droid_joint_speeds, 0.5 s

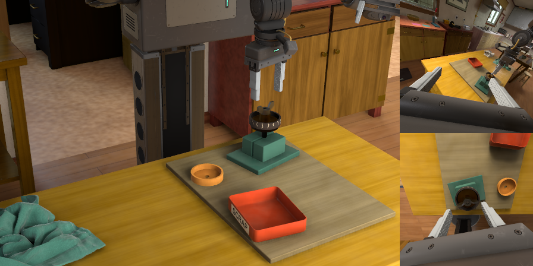R joints 114 1 -106 89 -74 24 -18, 513 -12 191, 0 1 -100, 27 -96 -1, 68. L joints 17 66 16 130 -58 7 -83, 490 330 304, 66 -69 -30, -69 -71 11, 110. Torso joints 682. Base. Camera 1750 -777 812, -81 38 -45, 43 90 0

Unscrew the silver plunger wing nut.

[-0.04, -0.03, -0.17, 0.02, 0.17, -0.03, 0.03, 0.38, 0.01, 0.00, -0.01, 0.00, 0.00, 0.00, 0.00, 0.00, -0.001, 0.000, 0.000, 0.000]
